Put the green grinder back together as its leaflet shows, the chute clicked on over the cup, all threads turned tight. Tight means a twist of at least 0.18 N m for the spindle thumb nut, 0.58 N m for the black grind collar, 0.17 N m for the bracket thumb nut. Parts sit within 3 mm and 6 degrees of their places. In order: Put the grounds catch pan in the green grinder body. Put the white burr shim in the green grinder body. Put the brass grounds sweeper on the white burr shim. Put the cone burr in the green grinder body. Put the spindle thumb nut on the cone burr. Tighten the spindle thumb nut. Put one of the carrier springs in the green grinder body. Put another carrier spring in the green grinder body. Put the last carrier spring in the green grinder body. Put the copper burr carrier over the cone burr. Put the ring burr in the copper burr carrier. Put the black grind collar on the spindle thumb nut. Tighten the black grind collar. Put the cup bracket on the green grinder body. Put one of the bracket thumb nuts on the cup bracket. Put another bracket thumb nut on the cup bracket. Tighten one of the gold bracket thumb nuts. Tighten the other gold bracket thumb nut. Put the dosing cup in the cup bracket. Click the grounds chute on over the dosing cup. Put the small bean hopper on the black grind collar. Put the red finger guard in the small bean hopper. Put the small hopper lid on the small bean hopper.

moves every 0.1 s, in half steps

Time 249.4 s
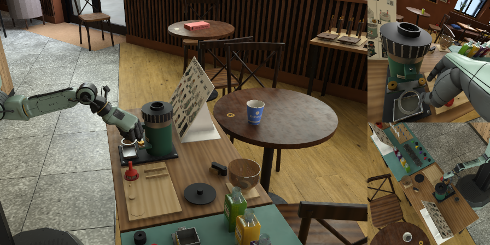C529 R440692562513596525592498461021t519528648i520584650m508553590r487548580e318646544

R463504536479518488500
R473508540480518486500
R481510542480518486500
R483512541480518486500
R484514544478518485500
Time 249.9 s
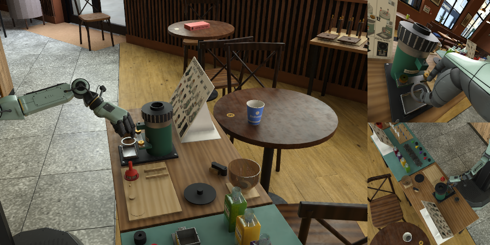C529 R433694572528596503583477448021t519528648i520584650m508553590r487548580e315646539

R483514546479518484500
R486514545480520482500
R497516545480520482500
R506518545480520482500
R527518537484516484500
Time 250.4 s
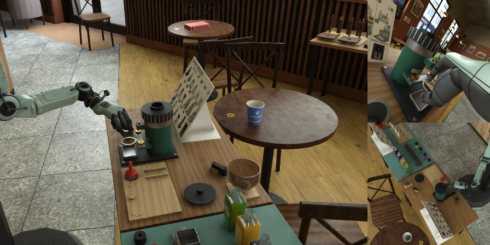C529 R432698583543587477565452441021t519528648i520584650m508553590r487548580e328646548

R555516525490510490500
R556516511496506495500
R534516501
R513512498
hold
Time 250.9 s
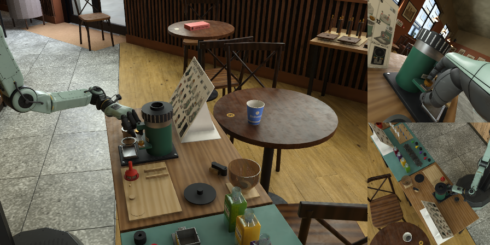C529 R442701587547583471559446441023t519526649i520584650m508553589r487548580e338644559

hold
R495502504t501502500
R489502507
R476502502
R464502498
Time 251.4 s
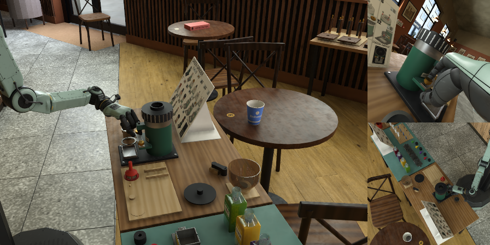C529 R440702587547583471559446440023t520528649i519588650m508553590r487548580e337645558

R463500513
R470498531i501495499
R498500543i501494499
R527502541
R547500522502496501500i501495500
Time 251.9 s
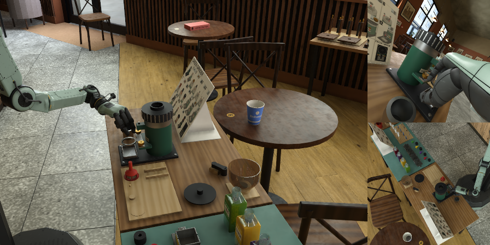C529 R434701592547583470558445440020t520528649i520581649m508553589r487548580e337644561

R557504498i500500501
R530508469i499507502
R501504454i498512503
R473502455i497514502
R456504463i496517503
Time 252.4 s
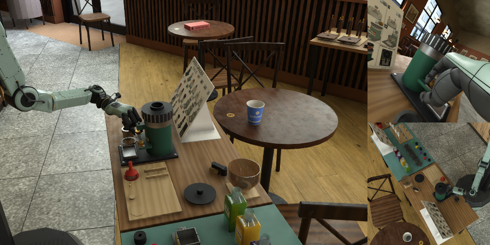C529 R441702592548584473561446442016t520528649i525574649m507553590r487548580e338644559

R448504477t500499500i495518502
R450500490i492516501
R472496500i490511499
R500492504i488507499
R521496491
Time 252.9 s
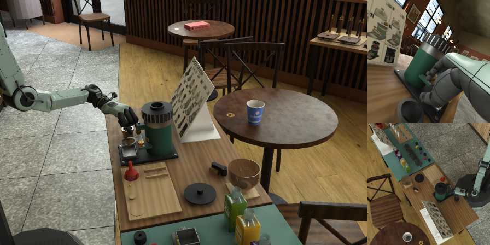C529 R437702596547584472562446443021t520527649i522582650m507553590r487548580e338644561

R533498475i491511500
R522502457i492515501
R500502447i491517501
R472502452i492515500
R456496477i495502499
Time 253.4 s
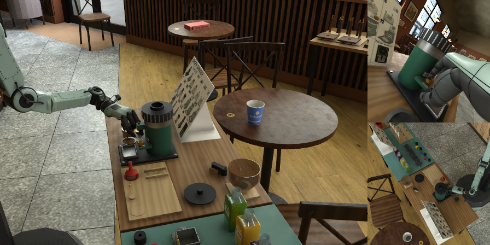C529 R440703587546584471560446441028t520527649i518596651m508553590r487548580e337645558

R461498512i500491499
R475502536i501489499
R505504544i501490499
R529502537i501492499
R549500523i502489499
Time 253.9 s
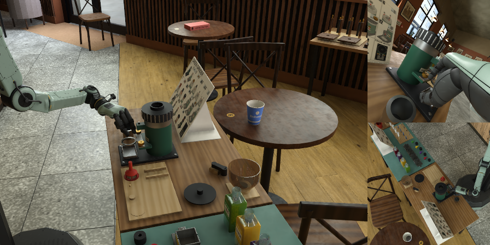C529 R433702591546583468557445439026t520527649i518593650m508553589r487548580e337644561

R561500510i502488499
R553502500i502490500
R537504496
R515504497i501494500
R479502497
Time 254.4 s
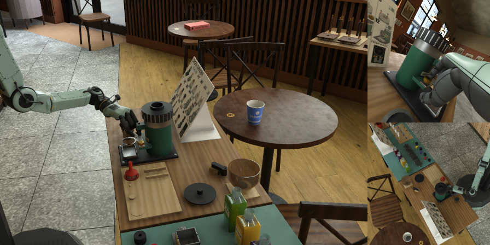C529 R440703587547583471558446439024t520527649i519588651m508553589r487548580e337645558

R460498514i501490498
R465498533
R499500546i502490498
R531504539i500499500
R544502512i499505501
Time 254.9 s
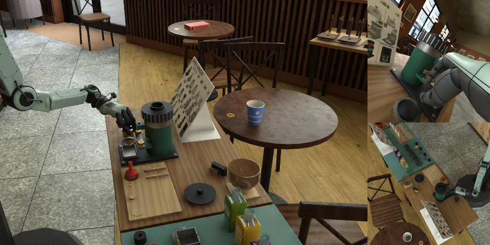C529 R436702595547583471559446441019t520527649i521578649m508553589r487548580e338644562

R539500483i499506501
R516502463i499509501
R501502454i498512502
R499504453i496514502
R500504456i496517502
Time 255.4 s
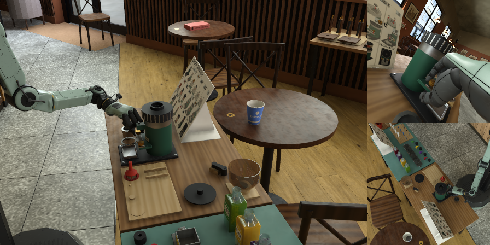C529 R443703589547584471561446442022t520527649i521586650m507553590r487548580e339644560

R498500476i496507500
R500498496i500498500
Rt499502500i500494500
hold
R500498500t500503500
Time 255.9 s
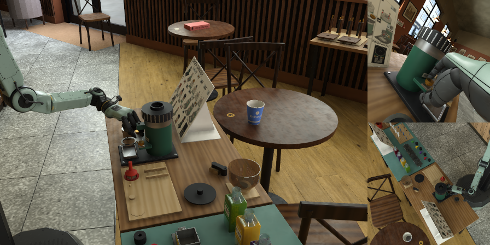C529 R442703586547583471560446441024t519526649i519587651m508552589r487548580e338644559

R493496505
R485496510t500503499
R474498506t500503499
R466500499t500500499
R464500511t500499500i501495499
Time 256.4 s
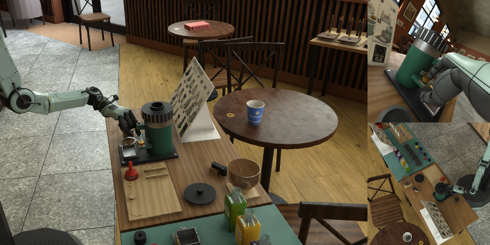C529 R437702587547584471560446441023t519529648i519590651m508553590r487548580e336645557

R470500531i501493499
R498500543
R527500541i501493499
R548500525
R562502508
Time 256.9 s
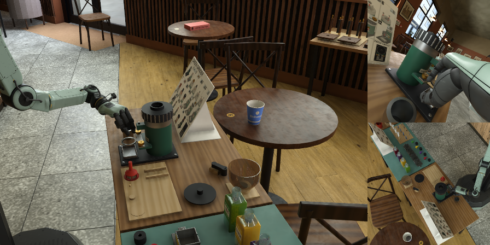C529 R435701592547583470557445439017t519528648i521576648m508552589r487548580e338644562

R548508484
R510508459i498513503
R478506455i497517503
R459506460i496521504
R452508475i494525504
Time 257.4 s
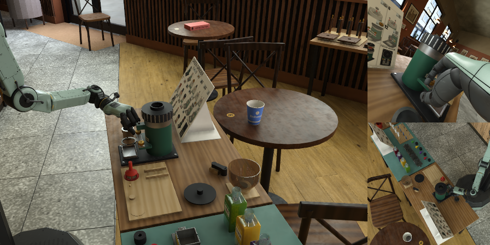C529 R439701592548583473561446442012t519528648i524566645m507553590r487548580e337645558

R462508494i492531505
R501504522i493528503
R531502534i495518500
R551502524i496514500
R563500511i496513500
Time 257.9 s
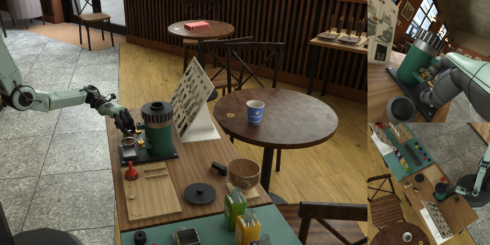C529 R434702591546583468557445439022t519528648i519586649m508553590r487548580e338644561

R561502502i496515501
R553504500
R542508499i495522502
R530508501i495524502
R503504506
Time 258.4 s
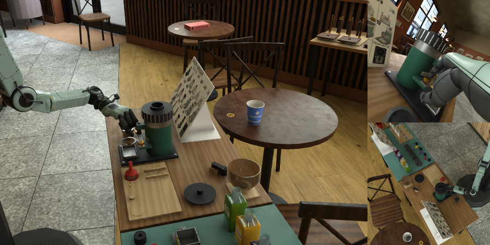C529 R439702589547583471558446440029t519528648i517600651m508553590r487548580e338644560

R475500504i500491500
R470494508i502485499
R478498510i502482499
R483502509i503480499
R488506509i502481498
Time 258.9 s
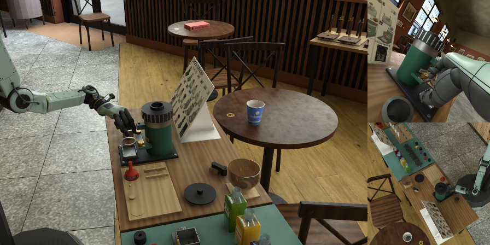C529 R433702590547583471559446440024t519528648i519590650m508552589r487548580e335645558

R499504525i502486498
R516500537i500499500
R534498529i499505501
R547500511
R545500489
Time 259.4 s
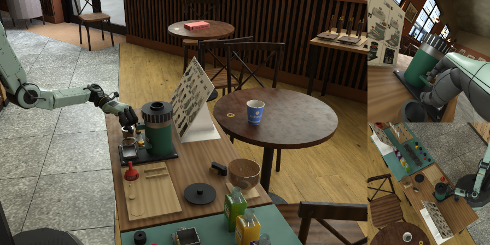C529 R439703596547583471560446441021t519528648i520583650m508553590r487548580e341643565

R531498474
R505500468
R484500472
R478500478i499501500
R472500481
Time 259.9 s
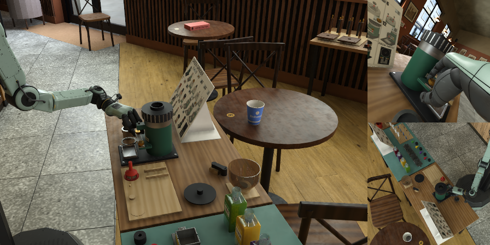C529 R442703590547584472560446441024t519528648i521590651m508553590r487548580e339644560

R467498493i499494499
R467498504i499490499
R473498515i500487498
R479498520i501485498
R480498519i502484498
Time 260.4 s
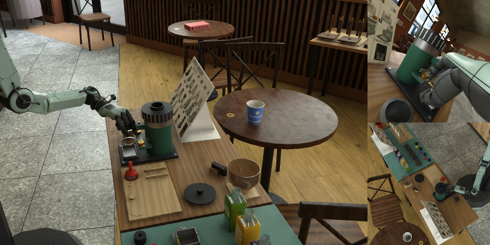C529 R434703589546584471559446440024t519528648i519591650m508552589r487548580e335645558

R485498514i501485498
R499500522i500495499
R512500535i499504501
R512500528i499507501
Ri499506501
